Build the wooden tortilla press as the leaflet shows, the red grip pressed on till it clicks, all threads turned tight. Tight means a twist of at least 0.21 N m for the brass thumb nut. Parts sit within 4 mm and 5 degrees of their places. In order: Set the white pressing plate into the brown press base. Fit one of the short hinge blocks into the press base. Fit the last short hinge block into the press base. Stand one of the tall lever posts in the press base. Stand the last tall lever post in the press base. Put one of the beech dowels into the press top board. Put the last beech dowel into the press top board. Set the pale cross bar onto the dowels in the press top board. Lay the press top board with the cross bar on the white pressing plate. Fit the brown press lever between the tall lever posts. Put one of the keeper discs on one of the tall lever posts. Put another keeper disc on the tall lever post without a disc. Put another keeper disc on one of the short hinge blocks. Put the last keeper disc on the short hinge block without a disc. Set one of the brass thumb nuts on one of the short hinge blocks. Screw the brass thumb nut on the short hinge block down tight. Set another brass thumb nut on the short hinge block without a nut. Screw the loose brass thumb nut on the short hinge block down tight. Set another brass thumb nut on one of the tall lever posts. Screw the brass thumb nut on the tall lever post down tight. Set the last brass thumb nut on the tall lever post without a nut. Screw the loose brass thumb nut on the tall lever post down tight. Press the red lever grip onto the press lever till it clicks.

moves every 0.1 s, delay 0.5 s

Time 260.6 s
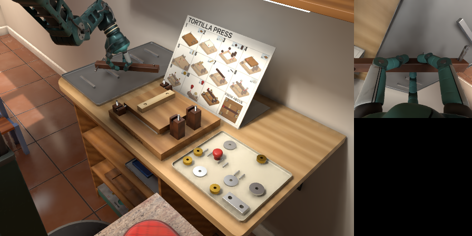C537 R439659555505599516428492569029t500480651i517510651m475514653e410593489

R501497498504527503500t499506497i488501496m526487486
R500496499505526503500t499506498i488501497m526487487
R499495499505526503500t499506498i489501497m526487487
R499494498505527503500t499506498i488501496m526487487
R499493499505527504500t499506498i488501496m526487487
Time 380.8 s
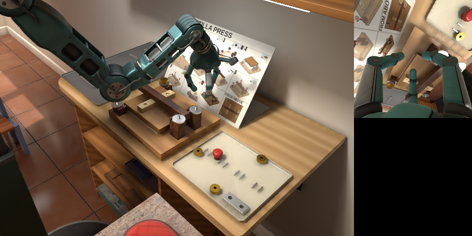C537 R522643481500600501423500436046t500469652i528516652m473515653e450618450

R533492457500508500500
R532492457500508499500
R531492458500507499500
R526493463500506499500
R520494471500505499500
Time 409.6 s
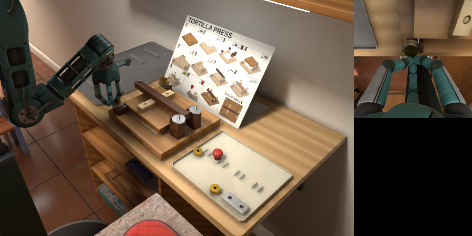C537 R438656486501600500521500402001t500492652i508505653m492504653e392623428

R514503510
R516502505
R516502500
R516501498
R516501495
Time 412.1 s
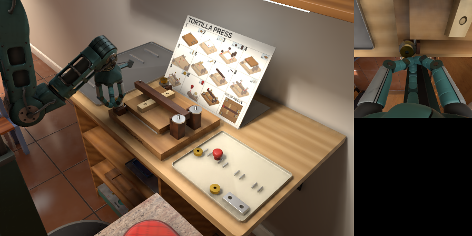C537 R441657484500600499521499402000t500494651i508505653m492505653e391623428

R494501507t500498501m502499499
hold
hold
hold
R497502505
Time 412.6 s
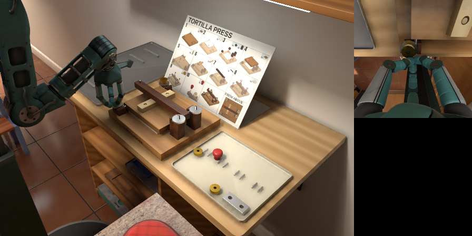C537 R440657485500600499521499402000t500494651i508505653m492505653e391623428

R494502509
R495502508
R498501506i499499500
hold
hold
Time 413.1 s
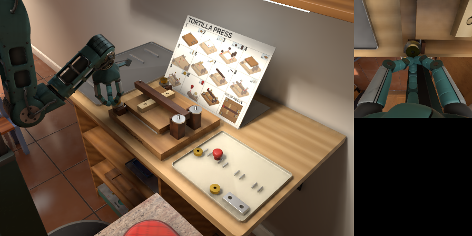C537 R439657487500600500521500402001t500493651i508505653m492505653e391623427

hold
R501502508
R501502513
R501502512
R502502507
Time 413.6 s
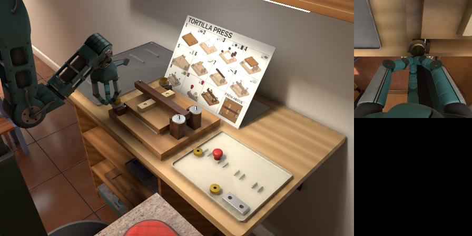C537 R437657489500600499520499402000t500492652i507504652m492505653e392623427

hold
hold
R507502506
R510502510
R510503509
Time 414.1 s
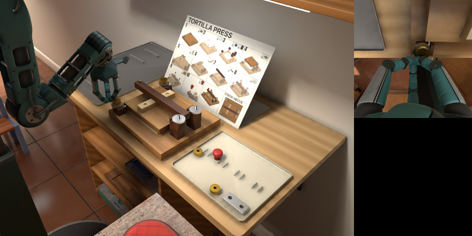C537 R436657492500600499520499402000t500491652i506503652m492505653e394623428

Rt500502499
hold
Ri501500500
R502502497
R507502499
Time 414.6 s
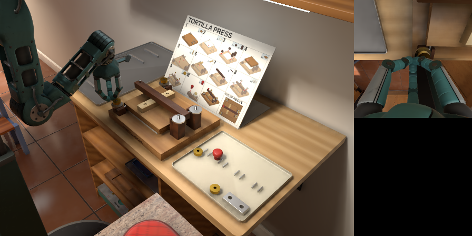C537 R438657495500600500521500402000t500491652i505503652m492505653e396624430

R512502500
R511502500
Ri501500501
hold
R500501497m502499499
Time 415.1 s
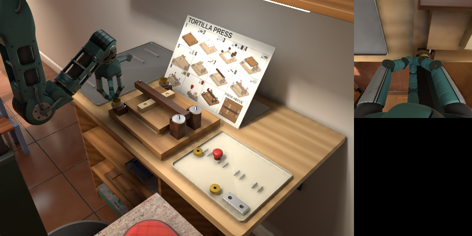C537 R439657496500600500521500402000t500491652i505503651m491505653e397624431

R501501497
R506501498
R511501499
R511501498
R508502497m502499499
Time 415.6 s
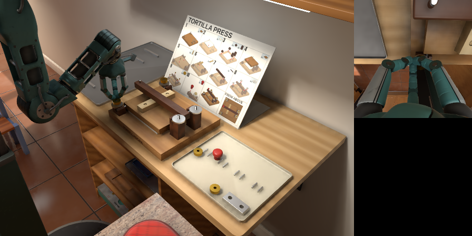C537 R442657496500600500521500402001t500491652i505503652m491505654e399624433

Rm504498498
hold
R505501496t500497500i504502500m504498497
R502499497t500492500i509505500m499500496
R498497498500498499500t500487500i513508500m494503496
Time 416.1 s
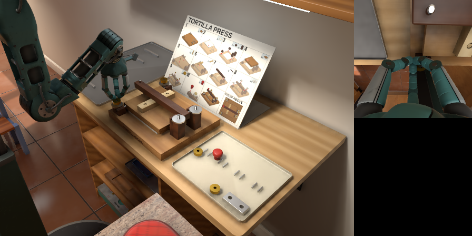C537 R443657497499600500521500402004t500491652i506503652m487508655e400624434

R498496495500492499500t500485500i514508501m490506496
R498496491500485500500m489506499
R499499486500478500500t500495500m493504501
R499502485500474500500m498501502
R500504487500477500500i501501500
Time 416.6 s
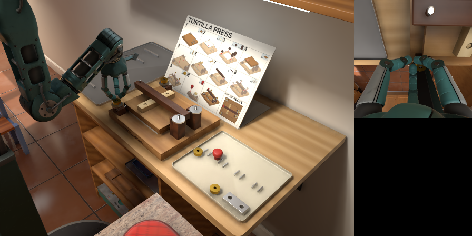C537 R443656497500600500520500402012t500486652i511506652m486508653e400624434

R500504490500484500500m501499501
R500505494500492500500
R499506497
R498506498
R498506499
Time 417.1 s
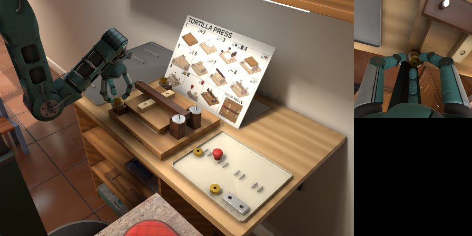C537 R443655492500600500551500414037t500473652i523513653m476514652e401624435

R499506499
hold
hold
R499502499
hold
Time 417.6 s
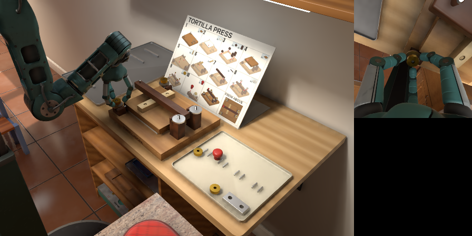C537 R443657491500600501560500420037t500473652i523513653m476514653e402624436

hold
hold
hold
hold
hold
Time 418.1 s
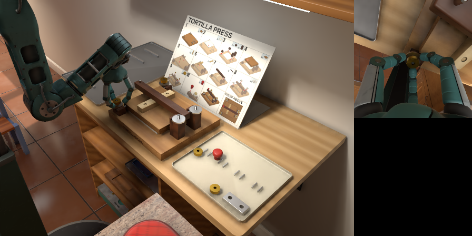C537 R443659491500600500560500420037t500473652i523513653m477514653e401624435

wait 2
Rt500505500i495497500m505497500
hold
Rt500505500i495497500m505497500
Rt500505500i495497500m505497500
Rt500505500i495497499m500500499
Rt500504498i494496497m506496497
Rt500514492i481489488m520488488
R499501498t500520489i474485482m527484483
Rt500519490i475486483m526485484
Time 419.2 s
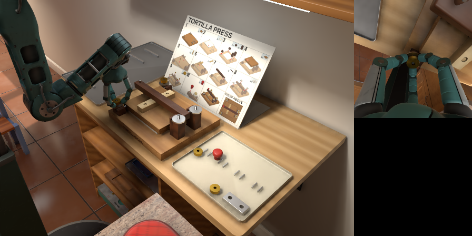C537 R443659491500600500560500420027t500479653i518511653m481511653e401624435

Ri475486484
hold
hold
R500500499500504500500
R500500499500513500500
R500500499500523500500t500520490i474485483m526485484
